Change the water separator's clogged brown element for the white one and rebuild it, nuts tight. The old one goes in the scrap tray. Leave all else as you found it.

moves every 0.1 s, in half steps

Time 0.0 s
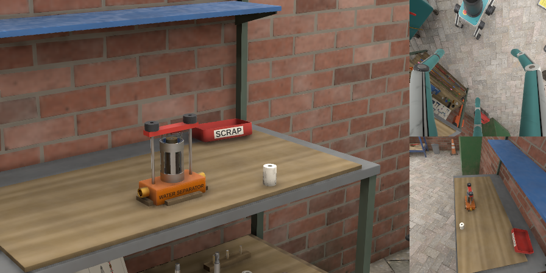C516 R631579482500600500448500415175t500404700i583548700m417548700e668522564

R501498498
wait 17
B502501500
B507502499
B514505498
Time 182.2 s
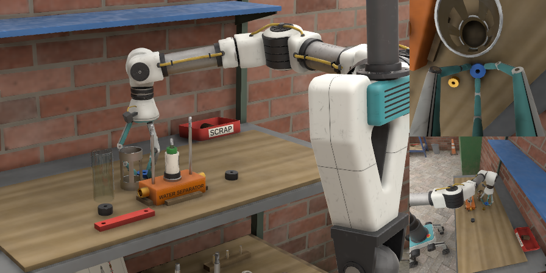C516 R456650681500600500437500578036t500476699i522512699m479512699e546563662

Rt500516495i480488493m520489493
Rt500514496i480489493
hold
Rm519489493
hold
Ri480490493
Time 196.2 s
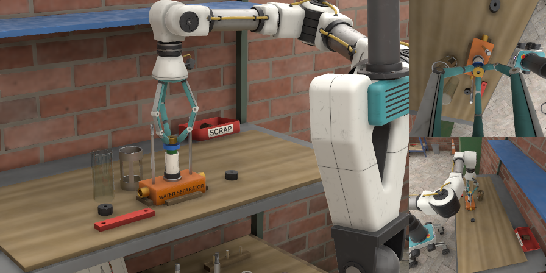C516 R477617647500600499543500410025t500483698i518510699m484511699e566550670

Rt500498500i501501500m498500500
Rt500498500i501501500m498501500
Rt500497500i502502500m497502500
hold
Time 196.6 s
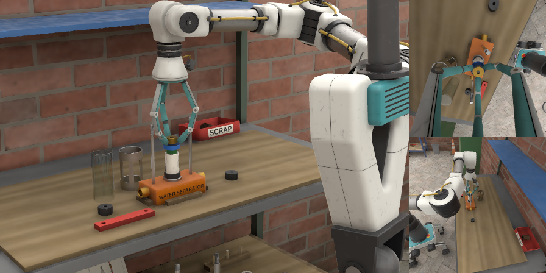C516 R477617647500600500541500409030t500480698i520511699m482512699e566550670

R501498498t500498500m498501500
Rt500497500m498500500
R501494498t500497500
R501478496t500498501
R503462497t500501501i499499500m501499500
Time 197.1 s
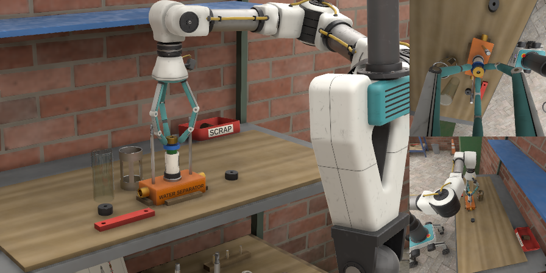C516 R477616647500600500541500409035t500476699i520512699m479512699e566550670

R502464494t500507501i494496501m507496501
Rt500501500i499499500m501499500
R501492496t500506498i493496498m507495498
R501496498t500503500i498499500m502498500
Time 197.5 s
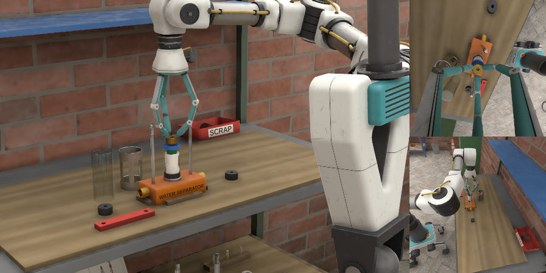C516 R477612647500600500541500409025t500481699i516509699m484509699e566548670

Ri497499501m503498501
Rt500503501i498499501m502499501
Rt500504499i495497498m505497498
Rt500511496i487492495m514492495
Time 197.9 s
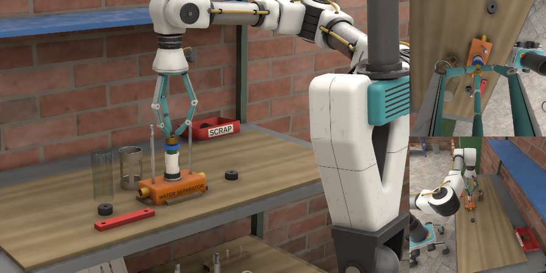C516 R477612647500600500541500409015t500486699i512507699m488506699e566548670

Rt500502500i498499500m502499500
Rt500505499i494497499m506497499
Rt500495502i506504502m494504502
R499500497i505503502
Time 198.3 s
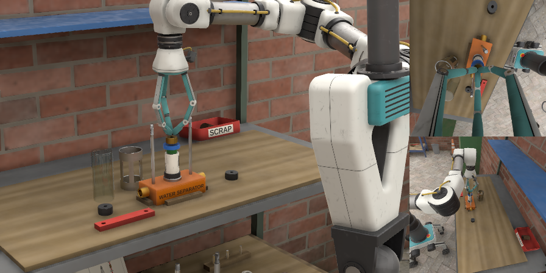C516 R477612647500600500541500409003t500491698i506504698m494503698e566548670

R500508496
R501518496500504500500m498501501
R501516496500524500500
R501510498500552500500
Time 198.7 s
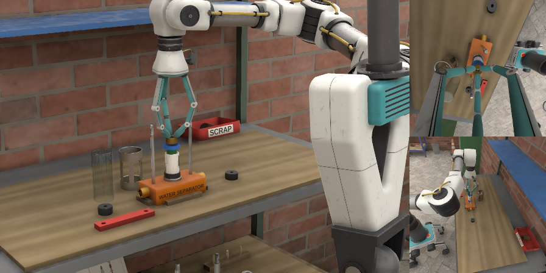C516 R477613647500600500539500408013t500487699i511506699m489506699e566549670

R501510498501592498500e503490499
R499510497501624498500e503488499
R499510497501644498500i501502501e501482496
R501510498501652498500m499500501e503488499
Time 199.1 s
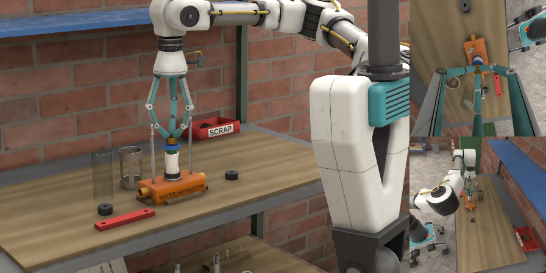C516 R477613647500600500482500402013t500487699i511505698m489507699e566546670

R501510498499656497500m498500501e501486498
R501510498499656497500i500503502e501486496
R501510498499656497500m498500502e501486496
R501510498501656498500i501504502m498500502e501486496
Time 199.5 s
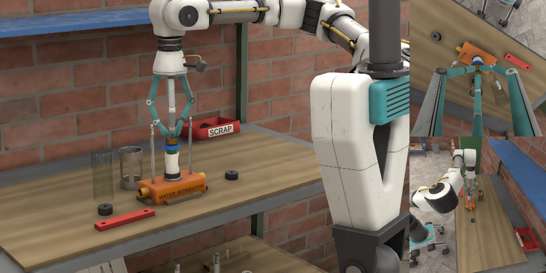C516 R477613647500600500414500449013t500486699i511505699m489507699e566543669

R501510498501656498500e501486496
R501510498501656498500e506482496
R501510496499656497500i501505502e502480494
R501510496498658499500m497501502e502480494
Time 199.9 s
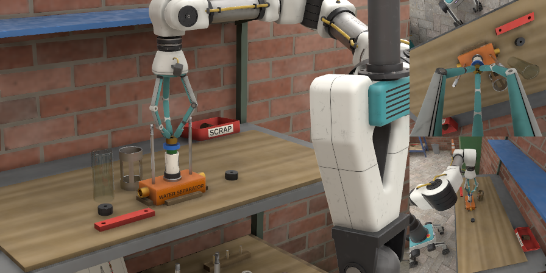C516 R477613647500600500405500532013t500486699i511505699m489506699e567539668

R501510496499658497500i502506502e502482494
R501512498499656497500e503478493
R501512498499656497500
R501512498501656498500i503506502
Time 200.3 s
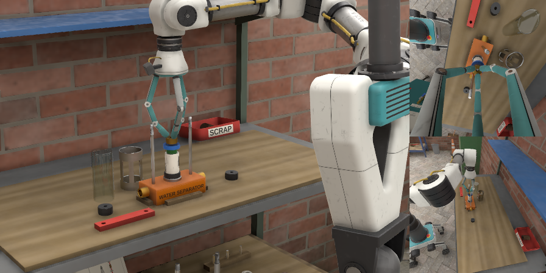C516 R477613647500600500463501593013t500486699i510506699m488507699e567535666

R501512496501656498500e503480493
R501512496500652500500e500474489
R501512496498634499500i504506502
R501510496498608499500i504505502
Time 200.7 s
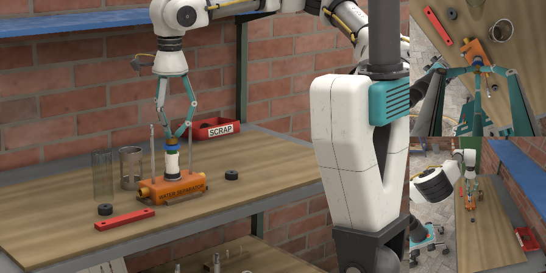C516 R477613647500600500544500590014t500486699i511507699m488507699e567530664

R501500498498570499500
R501492498i504504502m497499502
R501490498
Ri499498499
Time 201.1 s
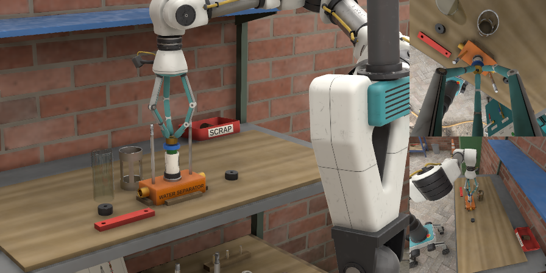C516 R477613647500600499569501572019t500486699i514511701m487507701e567528663

Ri498496498m500500499
Rm502500498
Ri499498499
Ri499499500
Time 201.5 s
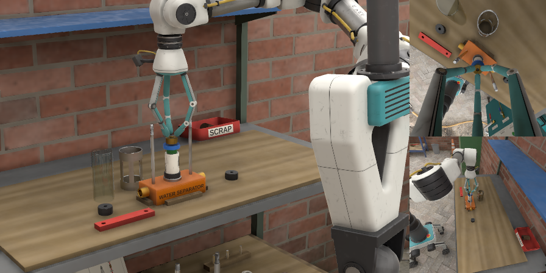C516 R477612647500600499569501572015t500486699i512507699m488506699e567528663

R501498496500486500500
R501498496500462500500
R501498496502426501500e501518509
R500498496502390501500
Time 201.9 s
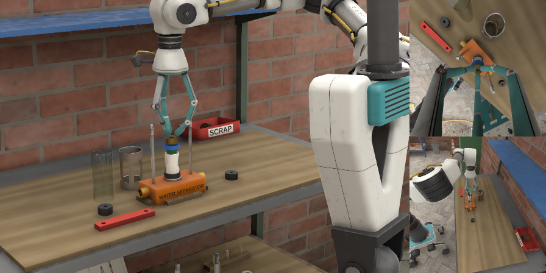C516 R477612647500600499550501587014t500486699i512507699m488507699e567529664

R500498496502364501500e501530513
R499498497500350500500
R501498498500344500500e501532513
R501498498499342502500
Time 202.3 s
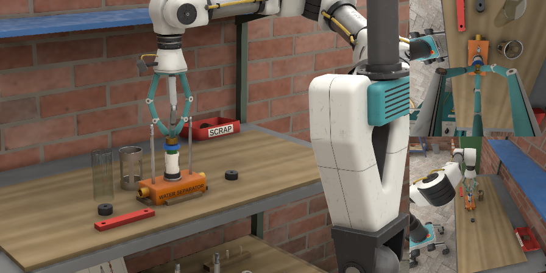C516 R477612647500600500470501596014t500486699i512507699m488507699e567534666

R501498498499340502500e502528512
R501498496499340502500
R501498498502342501500
R499498497501342503500e496530509
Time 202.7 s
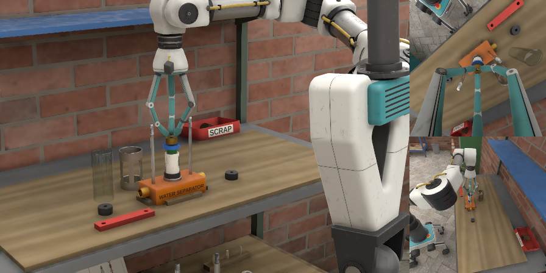C516 R477612647500600499407500537014t500486699i512507699m488507699e567539668

R501498498502342501500
R499498497500342500500e498524506
R501498496500342500500
R500498496500342500500e498526506
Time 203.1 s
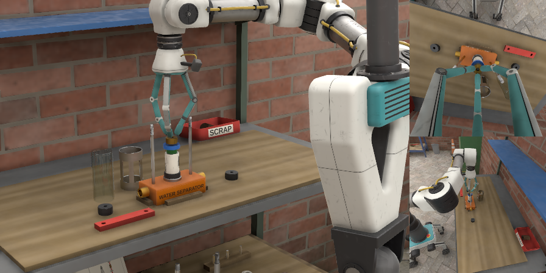C516 R477612647500600499412500452014t500486699i512507699m488507699e567543669

R500498496499340502500
R501498496501340503500e501524507
R501498498501340503500
R501498498501342503500e500518504
